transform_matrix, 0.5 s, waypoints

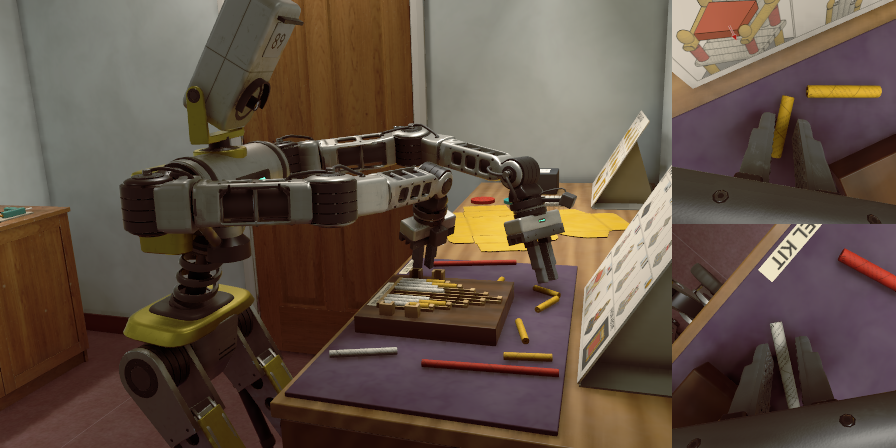R 367 235 47, -22 29 -93, 55 82 13, 21. L 623 220 48, 28 -19 -94, -55 -83 0, 17. Base. Camera 775 -1024 457, -42 88 -23, 90 42 -6
right matrix: -0.804 0.553 -0.219 0.367 0.487 0.824 0.290 0.235 0.341 0.127 -0.932 0.047; gripper: 0.021
left matrix: 0.784 -0.552 0.284 0.623 -0.520 -0.834 -0.186 0.220 0.340 -0.002 -0.940 0.048; gripper: 0.017
base: 0.000 0.000 0.000

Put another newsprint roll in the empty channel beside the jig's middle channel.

right matrix: -0.803 0.555 -0.217 0.347 0.489 0.822 0.291 0.247 0.340 0.127 -0.932 0.026
left matrix: 0.784 -0.552 0.285 0.623 -0.520 -0.834 -0.186 0.220 0.340 -0.002 -0.940 0.048
